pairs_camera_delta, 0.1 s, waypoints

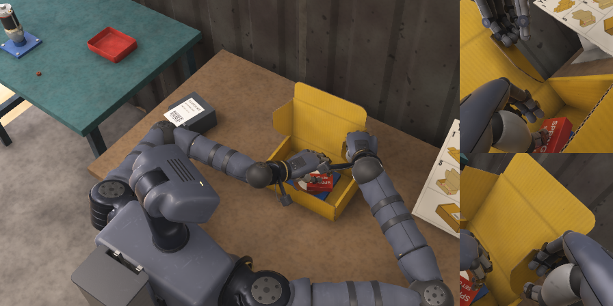R 329 4 1497, 11 30 95, 3 -95 30, 17, tips 15 31 124, 21 65 126, 4 62 126, -13 63 122, -28 65 109. L 271 67 1612, 57 33 75, -72 65 25, 16, tips 15 -32 124, 21 -63 126, 4 -63 125, -13 -64 121, -28 -65 110. Base. Camera 1370, -9 -63 -77

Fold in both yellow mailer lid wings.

R: position x=+25 y=+13 z=-7 rotation rx=-1.9 ry=-12.4 rz=-15.5 grip=+1 thumb thumb_x=+0 thumb_y=+0 thumb_z=+0 index index_x=+1 index_y=-1 index_z=+0 middle middle_x=-1 middle_y=+0 middle_z=+0 ring ring_x=+0 ring_y=+0 ring_z=+0 little little_x=+0 little_y=+0 little_z=+0 | L: position x=+1 y=+5 z=+7 rotation rx=-0.2 ry=-0.5 rz=+0.4 grip=+21 thumb thumb_x=+0 thumb_y=+20 thumb_z=+2 middle middle_x=-1 middle_y=+0 middle_z=-1 little little_x=+0 little_y=+0 little_z=+0 | base forward=+0 left=+0 turn_left=+0.0
